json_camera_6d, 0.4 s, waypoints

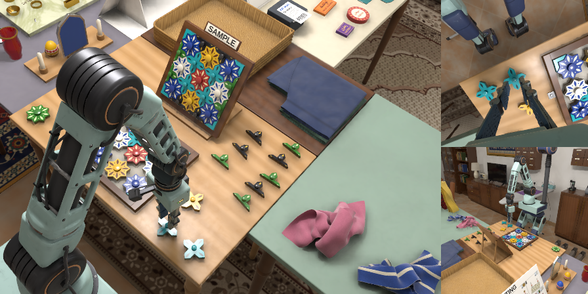R -137 184 1198, -9 59 80, -64 -65 41, 28. Base. Camera 1142, 9 -60 -80
{"arm": {"position": [-0.137, 0.184, 1.198], "rotation": [-0.762, 0.475, -0.441, -0.641, -0.652, 0.405], "gripper": 0.028}, "base": [0.000, 0.000, 0.000]}

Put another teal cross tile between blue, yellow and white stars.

{"arm": {"position": [-0.140, 0.199, 1.219], "rotation": [-0.762, 0.474, -0.442, -0.641, -0.651, 0.407], "gripper": 0.028}, "base": [0.000, 0.000, 0.000]}
